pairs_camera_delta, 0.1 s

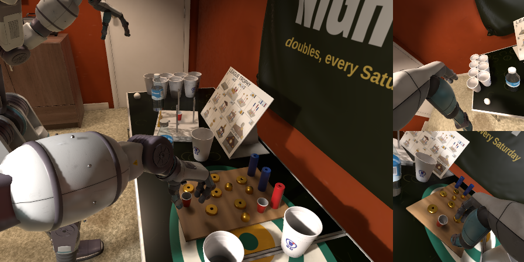R -19 199 709, -3 85 53, 87 -24 42, 46, tips 21 25 153, 34 91 154, 9 91 154. L -428 -511 1286, -4 84 54, -69 37 -62, 119, tips 21 14 152, 30 -130 154, 6 -130 154. Base. Camera 624, 5 -85 -52

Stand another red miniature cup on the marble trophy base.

R: position x=+0 y=+6 z=+4 rotation rx=+0.0 ry=-0.3 rz=+0.0 grip=+1 thumb thumb_x=+0 thumb_y=+0 thumb_z=+0 index index_x=+0 index_y=+0 index_z=+0 middle middle_x=+0 middle_y=+0 middle_z=+0 | L: position x=+0 y=+0 z=+0 rotation rx=-0.1 ry=+0.1 rz=+0.1 | base forward=+0 left=+0 turn_left=+0.0
